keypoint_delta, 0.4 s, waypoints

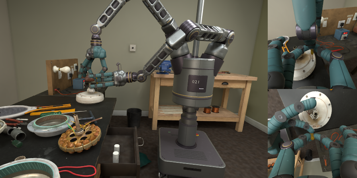R -290 171 1237, 0 100 0, -98 0 18, 8, tips 0 -20 231, 37 124 232, 0 17 234, -37 125 232. L -274 203 1236, -98 15 16, 17 8 98, 8, tips 0 18 230, 37 -124 232, 0 -19 234, -37 -125 232. Camera 496, 1 21 98, 100 -4 0

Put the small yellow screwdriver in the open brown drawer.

R500501502491500503508500500t500524489i500501500m500460478r500500500 L497501502499500492502501508t500473487i500500500m500536483r500500499
